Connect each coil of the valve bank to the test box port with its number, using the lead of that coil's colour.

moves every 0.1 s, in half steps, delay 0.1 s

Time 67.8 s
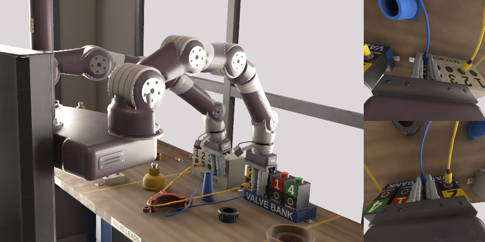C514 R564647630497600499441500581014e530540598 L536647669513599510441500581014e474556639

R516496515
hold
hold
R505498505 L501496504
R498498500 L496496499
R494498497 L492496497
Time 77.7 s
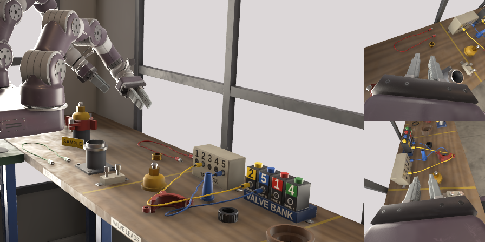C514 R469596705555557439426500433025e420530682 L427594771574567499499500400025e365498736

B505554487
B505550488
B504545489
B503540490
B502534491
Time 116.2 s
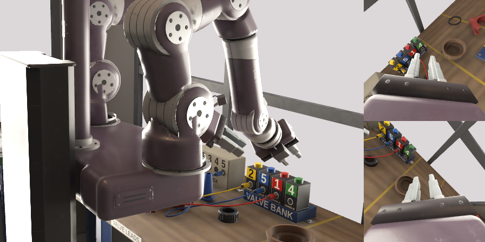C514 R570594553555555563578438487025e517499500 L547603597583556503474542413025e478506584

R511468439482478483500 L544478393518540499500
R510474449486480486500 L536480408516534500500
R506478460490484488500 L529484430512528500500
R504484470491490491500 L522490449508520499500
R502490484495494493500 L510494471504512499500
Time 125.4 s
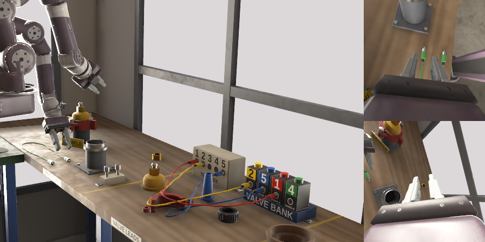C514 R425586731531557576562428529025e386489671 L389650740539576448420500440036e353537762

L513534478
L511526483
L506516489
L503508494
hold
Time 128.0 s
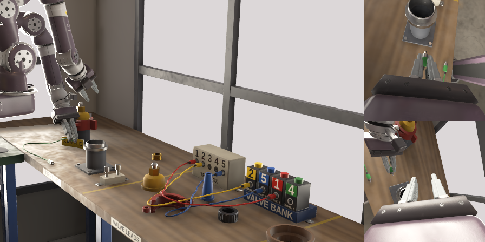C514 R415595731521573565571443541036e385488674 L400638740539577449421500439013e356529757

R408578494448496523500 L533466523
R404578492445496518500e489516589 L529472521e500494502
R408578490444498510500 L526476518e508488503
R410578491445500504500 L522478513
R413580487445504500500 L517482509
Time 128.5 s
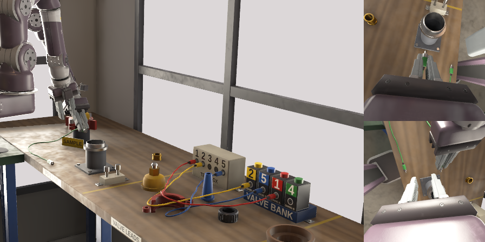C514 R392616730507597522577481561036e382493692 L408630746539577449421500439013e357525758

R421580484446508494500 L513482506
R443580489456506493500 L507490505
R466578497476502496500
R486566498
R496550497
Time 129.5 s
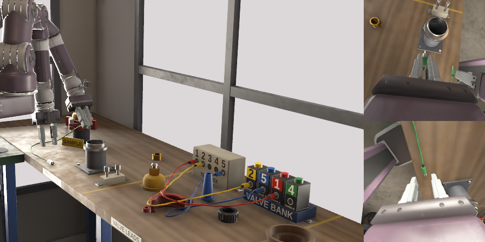C514 R377643728511598486579500561036e370520713 L411627747539577449421500439013e358524758

L498498498
hold
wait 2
R501516496
R503534492
R503546490
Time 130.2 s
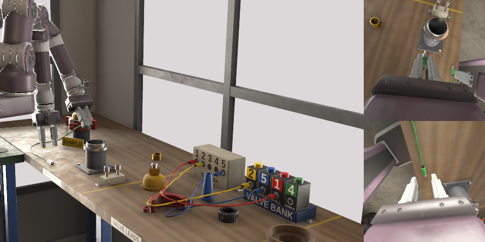C514 R378645727510599486579500561036e371521713 L411627747539577449421500439013e358524758

R504552488
R503548490
R503540490
R503528494
R501520494
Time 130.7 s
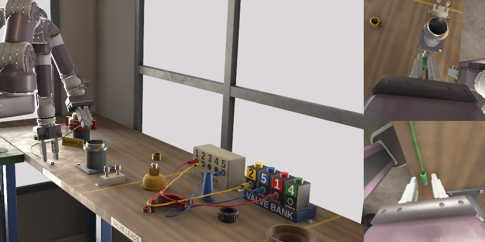C514 R379658725510598486579500561036e372532716 L411627747539577449421500439013e358523758

R500510498
hold
hold
R498498498
hold
hold
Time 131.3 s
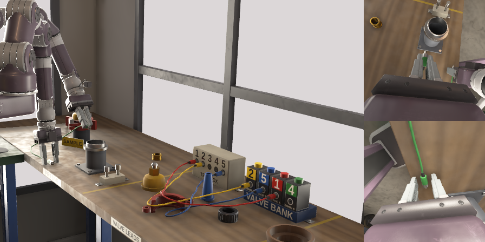C514 R379660725510599486579500561036e372535717 L411627747539577449421500439013e358524758

hold
R500498500500500500464
hold
hold
R498500498
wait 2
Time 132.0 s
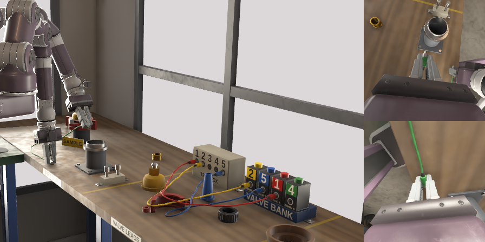C514 R379660725510599486579500561014e372535717 L411627747539577449421500439013e358523758

R500488500 L496490501
R504470503500502500500 L489474506
R507446505500504500500 L480452513
R511422508500506500500 L471432520
R514404514506492503500 L466416525500492502500
R515390520515466506500 L463402531500478502500
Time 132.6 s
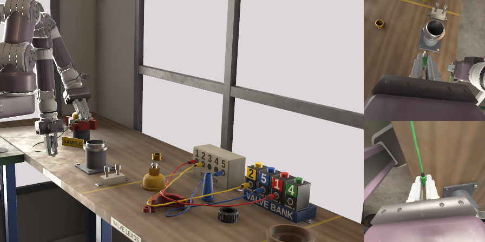C514 R381649727510599487581500559014e373525714 L408618750540576449421501439013e353516759

R517384523523448508500 L462396535500468500500
R517380523528438504500e515392438 L462394535500464500500e459454488
R519380523531436497500 L462394535500464502500
R518380525532436491500 L460394538502462502500
R517392523528444488500 L460408536500464500500
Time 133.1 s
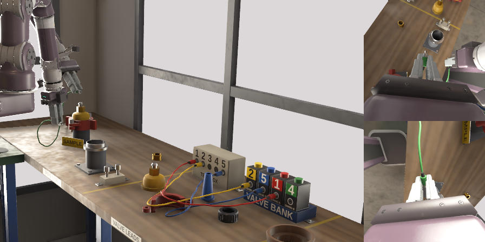C514 R385618733507599513547486587014e377498698 L398591760552576462441500419013e335493754

R514418516520458487500 L467434529498474500500
R512434516516466486500 L472452528500480500500
R510440516516468486500 L472456528500482502500
R512432514517466482500 L465454533500478502500
R519408519522456473500 L446446547500470500500
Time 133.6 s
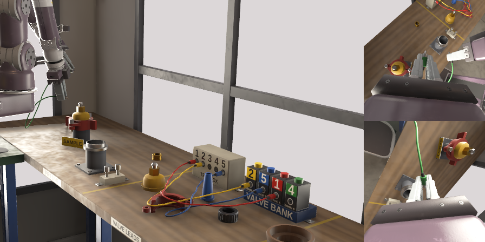C514 R389596738509593535507464593014e376482685 L390573770560576476463500407013e321482746

R526388526526446463500 L428444562502464500500
R537384536527446456500 L417454570502462500500
R551392550526450449500 L413466578500462502500
R567406563525456443500e495508465 L413476584500460502500
R578426570521462438500e504512501 L413484582500460502500
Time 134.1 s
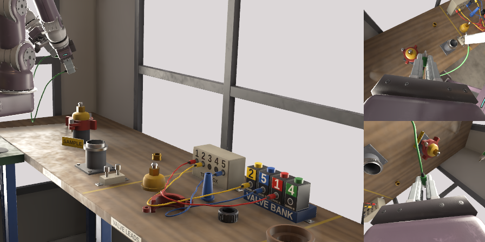C514 R397570747517578560452453574014e373473668 L372561787565576495493500400013e308476740

R588444576518468436500e517512535 L413486580502462502500
R588458572516474436500e526510553 L416486576502464502500
R578472562511480441500 L425490566500468502500
R563480550507484451500 L439490554500474502500
R547484535506488462500 L453492542502480502500
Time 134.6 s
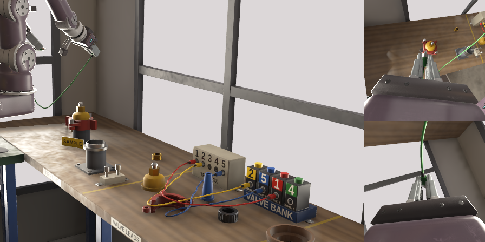C514 R418556766534555576414484549014e378476676 L350557808562577516526499403013e302476741

R531490521504494476500 L470494526502486500500
R515494508502498488500 L484496510
hold
hold
hold
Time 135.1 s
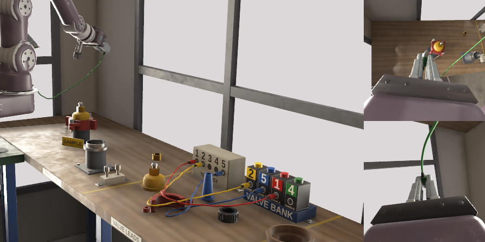C514 R426554771539546580410501543014e381478681 L343556815560577523536500407013e301476742

hold
hold
R499500496 L503498496
hold
hold
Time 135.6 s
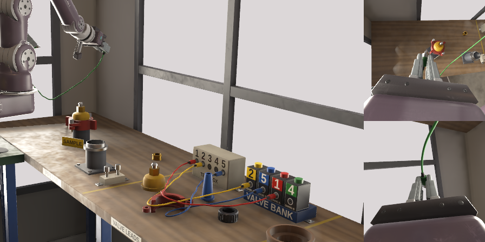C514 R426554771539546580410501543014e381478681 L343556815560577523536500407013e301476742

hold
B499498500
B497492499
B492483497
B487472494
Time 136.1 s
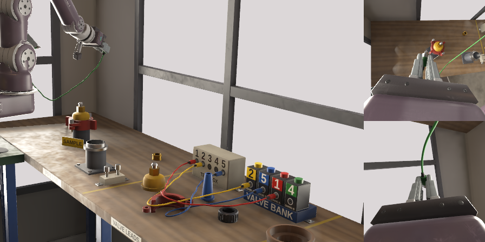C514 R426554771539547579410501544014e381478680 L344557814560577523536500407013e302476741

B483462492
B480454491
B476448491
B474443490
R498498498 B473441489
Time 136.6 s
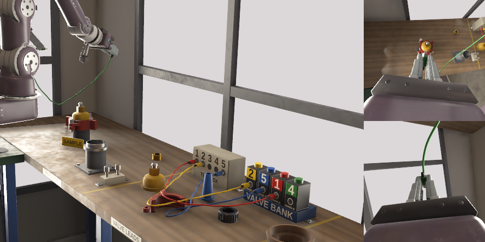C514 R438554746541546578411501546014e391478657 L358556791561577521533500406013e313476720

B473440488
B473440488
B474442489
B476447490
B479454491
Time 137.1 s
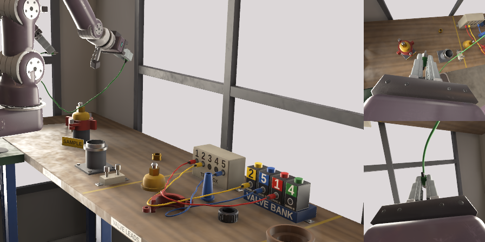C514 R455554709544546577413501550014e404478622 L377556758561577519529500404013e329476689

B482462493
B486470495
B491479496
B496490498
B500495499
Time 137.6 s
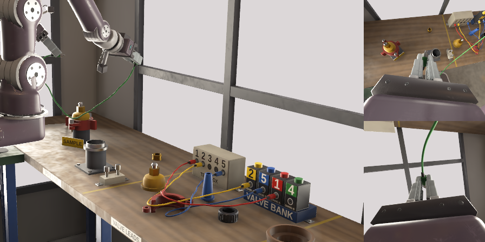C514 R465554685546546576415500552014e411478601 L387556736562577518527500404013e338476670

B502492498
B504483497
B506475496
B508466495
B510459493
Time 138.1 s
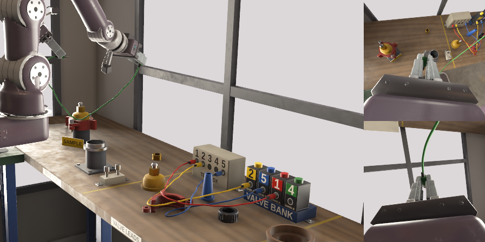C514 R470554682547546575415501553014e417478596 L393557734562576516526499403013e344476665

B511452492
B513446491
B514442490
B514439490
B515435489
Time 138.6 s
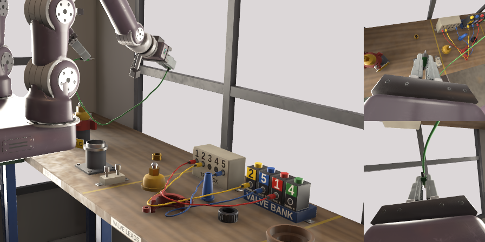C514 R496554662549546574417501555014e439478579 L420556716563577515523500403013e369476650

B516433489
B516432488
B516431488
B516431488
B515432489
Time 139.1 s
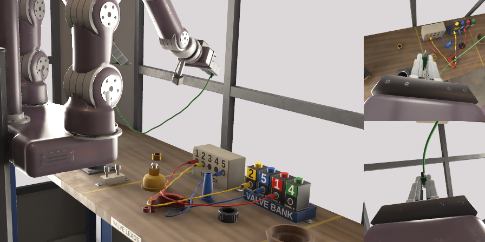C514 R529554635552546571419501559014e469478554 L456556692563577512519500402013e401476629

B515436490
B514441490
B513445491
B511450492
B510457493
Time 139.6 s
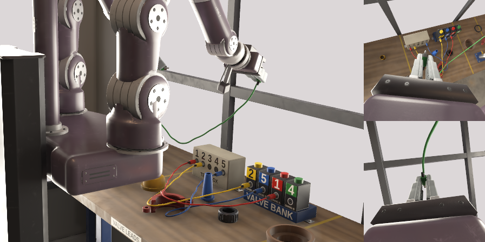C514 R559554608555546569421500562014e495478530 L488556668563577510515500401013e431476607

B509463493
B507471495
B505479497
B503487498
hold
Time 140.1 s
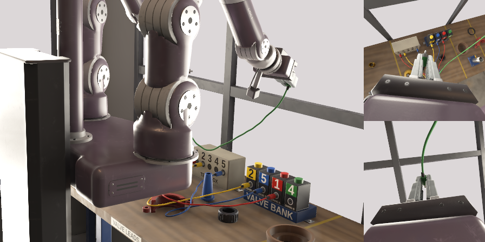C514 R575554593556546568423500564014e509478517 L506556655563577509513500401013e447476595

hold
B500500500
hold
hold
hold
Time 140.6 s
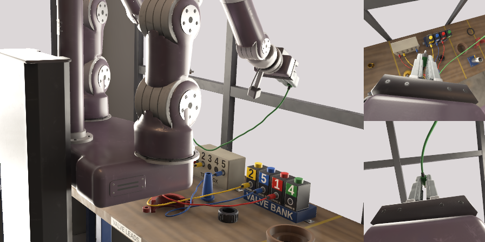C514 R575554593557546568423501564014e510478516 L506556655564577508513500401013e448476594

hold
hold
hold
R479500489500500502500 L494520501500496500500
R457504477499498504500 L493546503500492500500
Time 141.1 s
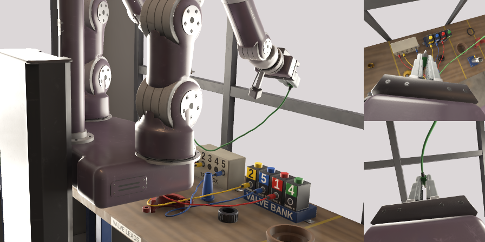C514 R576554593557546568423501564014e511478516 L506556654564577508513500401013e448476594

R434512466492496511500 L493570503500486500500
R421522462485494518500 L493588503500482500500
R420548466480494523500e480488483 L496602501502482500500
R429578473475494529500e500494514 L495610503502480500500
R447600486473498530500 L497614506500478502500
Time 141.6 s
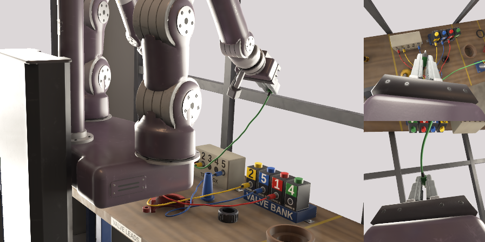C514 R559560585548558565421497561014e503475509 L505576656563576515524500403013e451482602

R466610499472500528500 L499612508500478502500
R481612505472502526500 L503610509502480500500
R493610509472504526500 L507610509502480500500
R508606515470508526500 L516608517500478502500
R522598526472512524500 L527602524500478500500
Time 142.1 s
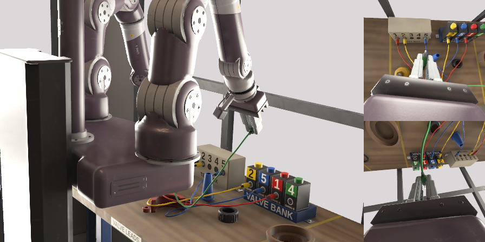C514 R551589585530583547423492564014e513482526 L506607658558577526542499409013e458501613

R541580535472514522500 L540594532502480500500
R557562541475516518500 L549586538502480500500
R565540540480516513500 L549572536502484500500
R561526536485516508500 L546564531502490500500
R552516530490514500500 L537552526
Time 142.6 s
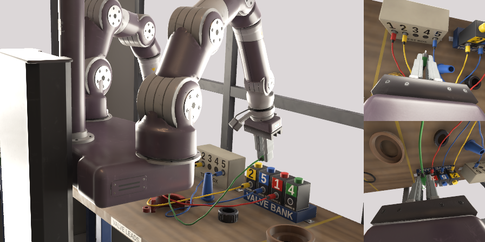C514 R563609595516596522434494575014e528499546 L517632667552578536557500418013e469525619

R544512527492510499500 L529542521502498498500
R533508521494508497500 L522532515
R524506514496506497500 L519522511
L510510503
R504498499
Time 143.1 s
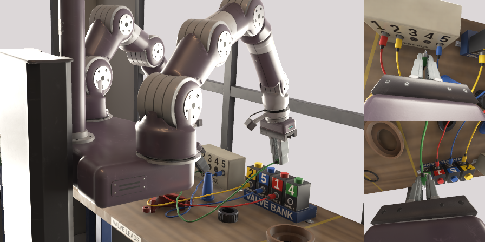C514 R574613602517598512442500581014e534510552 L525644672551577537559500419013e475538623

hold
hold
hold
hold
hold
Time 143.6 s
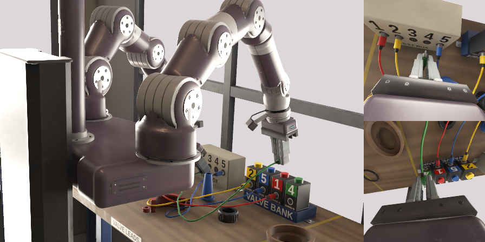C514 R574613602518598512442500581014e534510552 L525644673551577537559500419013e475539623

R498498498
L500496498
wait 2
L498498498
hold
R498502498
R498518498500500502500 L502498500
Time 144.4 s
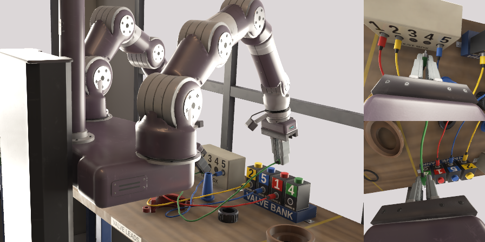C514 R574613602517598512442500581014e534510552 L525644673551577537559500419013e475539623

R500540498 L506498501
R502566498500500502500 L508498503
R500582498498502502500 L506498503
R502588498498502502500 L506500503
R504584503500500502500 L506500503
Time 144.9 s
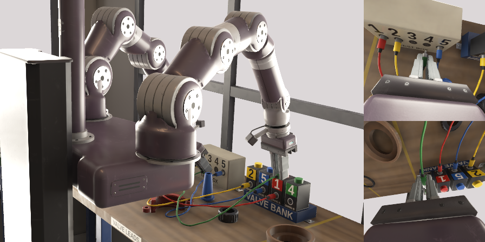C514 R574627602515598510442501582014e537520556 L526644674551577537559500419013e476540624

R507572505 L504498501
R511558506 L504498501
R511540506502500500500
R508528503 L502498498
R504514501
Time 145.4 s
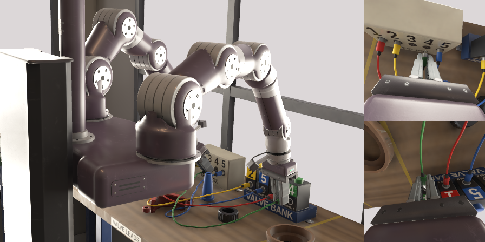C514 R577645604514599510442500582014e540537560 L528645675551577537559500419013e476540624

hold
hold
hold
hold
L506496501500498500500
L509496505
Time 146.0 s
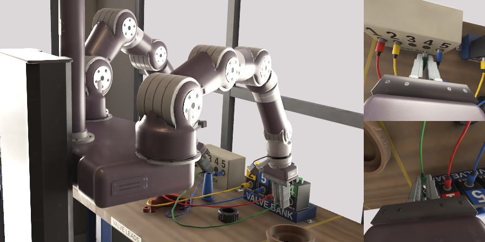C514 R577647604514598510442500582014e541539560 L528645675551577537559500419013e477541624

L511496506
L510498503
L508498503
L508496503500500500500
L509496505
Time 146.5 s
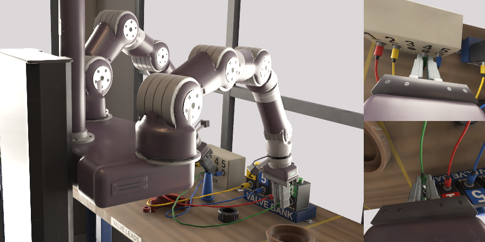C514 R577647604514598510442500582014e541539560 L530645677551578538560500420013e478541625

L511494508
L511494508
L513494510
L515494510
L516494513
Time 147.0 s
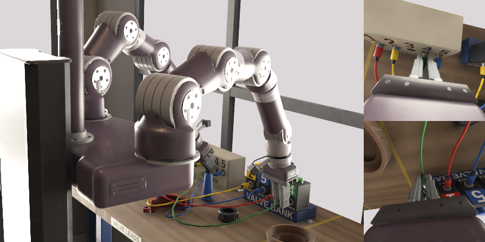C514 R577647604514598510442500582014e541539560 L531645677550579537560500420013e479541626

hold
hold
hold
R504500501500498500500
R508500503
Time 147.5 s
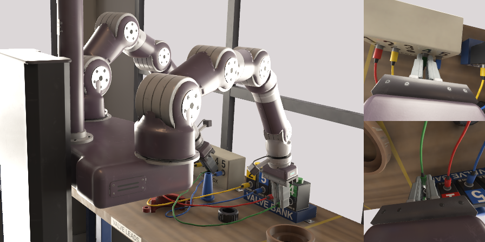C514 R577647604514598510442500582014e541540560 L532645677550579537560500420013e480542626

R509500505500498500500
R509500505
R509498505
R508498503
R507500505
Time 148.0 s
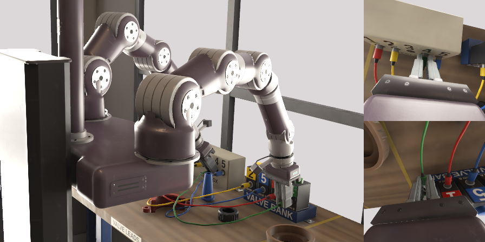C514 R579647606514598510441500581014e542542560 L532645677550579537560500420013e480542626

R509500505
R511498508
R513498508
R515498510
R517498509
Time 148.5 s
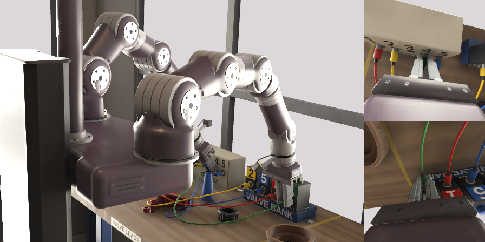C514 R580647606513599510441500581014e542543560 L532645677550579537560500420013e480542626

R519498511503500496500
R520498513
hold
hold
hold
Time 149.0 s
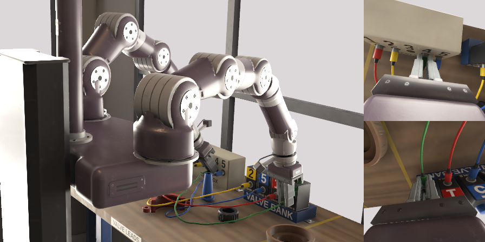C514 R581647607513599509441500581014e542545560 L532645677550579537560500420013e480542626

R506498501 L504494503
R499498496 L498494498
R497498493 L497494495
R495498493 L495494495
hold
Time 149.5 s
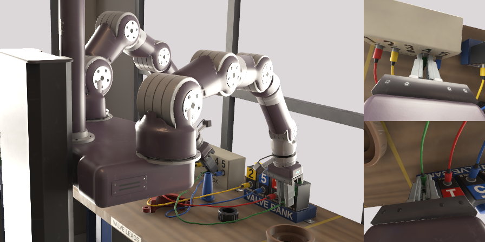C514 R581647607514599510441500581014e542543560 L532645677551578537560500420013e479541625

hold
R495498493500500500511 L495494495502500500511
hold
hold
hold
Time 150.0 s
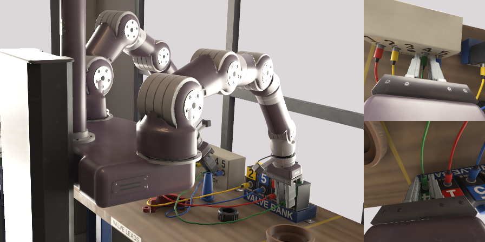C514 R581647607514598510441500581025e542542560 L531645677551578538560500420024e478541625

hold
hold
R499486496 L497488495
R497466493 L491470491
R491442491 L482450483
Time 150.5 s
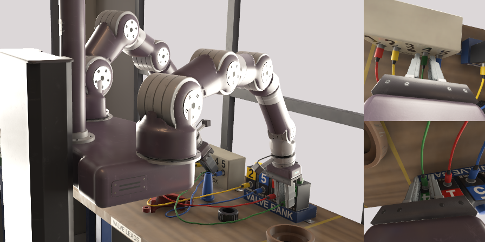C514 R580646607514598510441500581025e542541560 L531644677550578538560500420024e478541625

R482422485504498503500 L473436476500500498500
R474410482517496496500 L466424473505498495500
R473410480537496481500 L460416472512498488500
R472418470551496467500 L451418474515498484500
R472428459557498460500 L444426480517500482500
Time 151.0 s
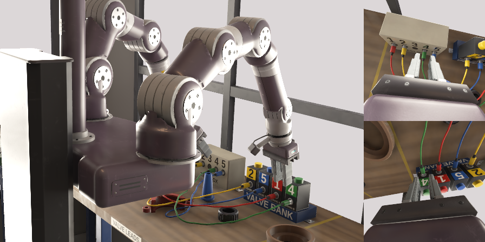C514 R576627604520595524439493579025e537518554 L523627672554573542561501420024e470525617

R473442453554500462500 L445438488515500484500
R475454454546500466500 L450452495512498488500
R478464460536500473500 L458466498510498489500
R483474467525500480500e495506493 L468474499507500491500e480484499
R489482478516500488500e498506498 L480480499505500495500e489486504
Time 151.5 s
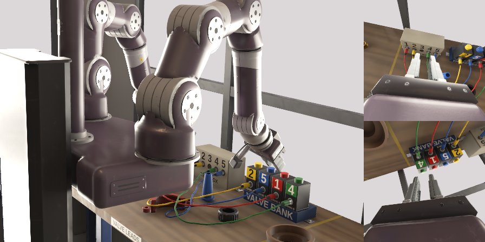C514 R568612593546565561433480572025e531508544 L510612670562560550562502421024e458517611

R496492489509500495500 L490490499
hold
hold
hold
hold
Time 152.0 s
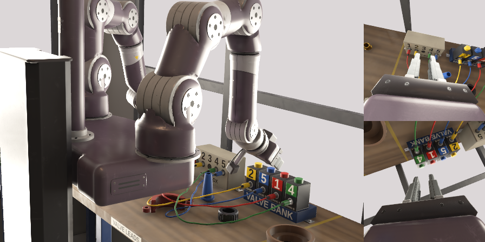C514 R567610590550557565432479570025e531508543 L507610670564557551562502421024e457515611

hold
hold
hold
hold
hold
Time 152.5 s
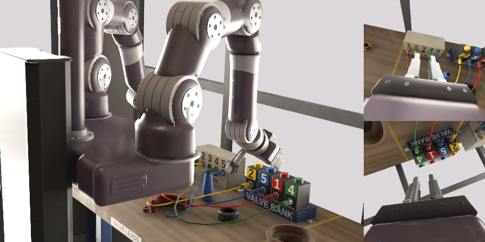C514 R567610590550557565432479570025e531508543 L507610670564557551562502421024e457515611

hold
hold
hold
hold
hold
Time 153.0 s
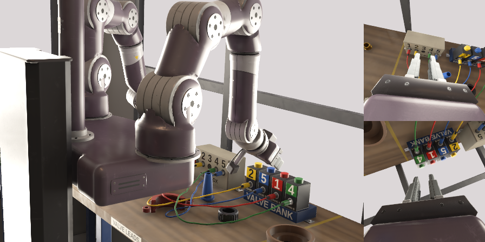C514 R567610590550557565432479570025e531508543 L507610670564557551562502421024e457515611

done
